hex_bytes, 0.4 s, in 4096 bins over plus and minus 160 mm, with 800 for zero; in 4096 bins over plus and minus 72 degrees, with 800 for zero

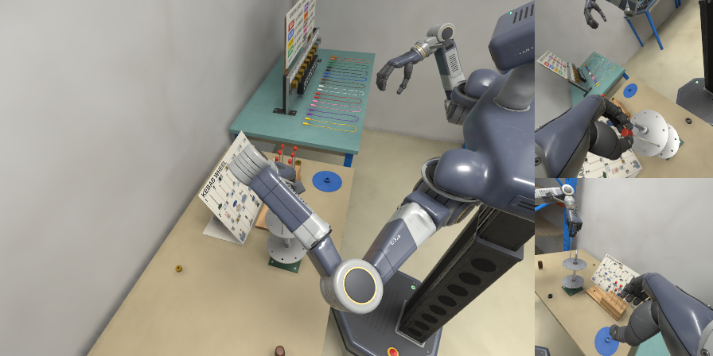R 437 520 970, -23 91 -35, -97 -26 -3, 50, tips 15 14 124, 21 80 125, 4 79 126, -12 80 122, -28 82 109. L 23 597 525, 0 100 3, -55 2 -84, 7, tips 15 -34 124, 24 -55 125, 6 -57 125, -10 -43 56, -22 -42 50. Base. Camera 1753, -3 71 71, 100 4 0

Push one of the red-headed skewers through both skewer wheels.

8008008008008008007B1800800800800800800800800800800800800800800800804808A03800800800FFF800800800800800800800800800800800800800800800800800800
